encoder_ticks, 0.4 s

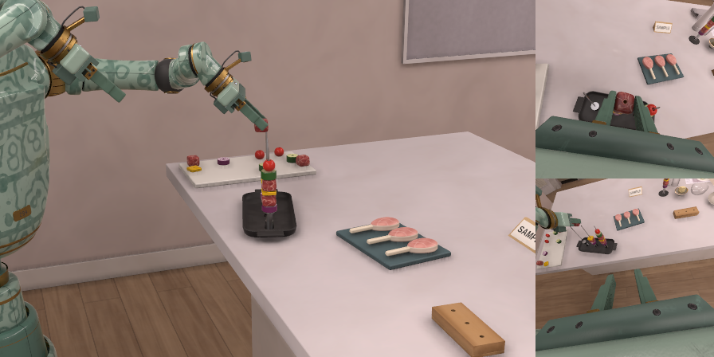R joints 113 46 -72 103 -107 86 -10, 525 -125 391, 48 52 -70, 74 -68 1, 34. L joints 88 44 -66 98 81 -117 -72, 627 305 240, 63 32 -71, 44 -90 0, 31. Torso joints 347. Base. Camera 1447 -1416 734, -40 86 -32, 91 42 -1
3332,2573,1233,3218,828,3027,1929,34,3044,2545,1293,3163,2967,718,1233,31,347,0,0,2048

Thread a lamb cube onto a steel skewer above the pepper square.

3332,2573,1233,3217,828,3027,1928,34,3022,2540,1293,3129,2917,773,1190,30,347,0,0,2048
